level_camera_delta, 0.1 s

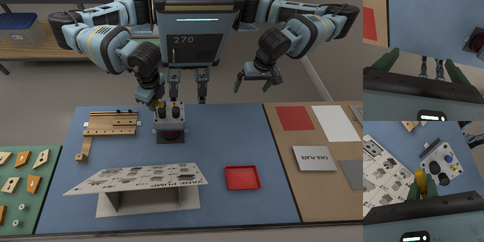R -91 541 394, 0 100 -1, 43 1 90, 15. L 290 554 494, 0 100 0, -100 0 -5, 110. Base. Camera 1643, 2 85 52, 100 -2 0

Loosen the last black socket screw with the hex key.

R500507500500504500486 L500500500 B500500500
